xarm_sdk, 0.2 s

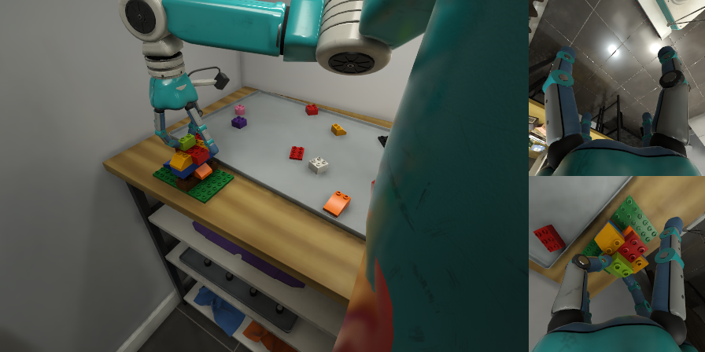R 491 -362 105, 0 -2 -100, 3 100 -2, 25, tips 0 -18 122, 80 0 120, 0 21 122, -78 0 121. L 99 518 185, 0 0 -100, 0 -100 0, 126, tips 0 73 123, 73 0 123, 0 -73 123, -73 0 123. Base. Head -58 40. Camera 120 -72 375, 41 -65 -64, -85 -53 0
right.set_servo_cartesian([491.5, -361.8, 105.0, -179.0, 0.0, 178.1])
right.set_gripper_position(169)
right.move_thumb(0.0, -17.6, 122.0)
right.move_index(80.2, 0.0, 120.5)
right.move_middle(0.0, 20.9, 122.2)
right.move_ring(-78.0, 0.0, 121.1)
left.set_servo_cartesian([98.8, 517.9, 185.4, -179.9, 0.0, 0.0])
left.set_gripper_position(850)
left.move_thumb(0.0, 72.7, 123.1)
left.move_index(72.8, 0.0, 123.1)
left.move_middle(0.0, -72.8, 123.1)
left.move_ring(-72.8, 0.0, 123.1)
base.move(0.0, 0.0, 0.0)
head.move(-57.9, 39.9)

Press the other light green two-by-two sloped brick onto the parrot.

right.set_servo_cartesian([491.6, -361.8, 97.9, -179.0, -0.1, 178.1])
right.set_gripper_position(70)
right.move_thumb(0.0, 4.8, 108.2)
right.move_index(84.2, 0.0, 117.3)
right.move_middle(0.0, -11.9, 100.1)
right.move_ring(-77.7, 0.0, 121.3)
left.set_servo_cartesian([98.9, 517.8, 185.4, -179.9, 0.0, 0.0])
base.move(-0.1, 0.0, 0.0)
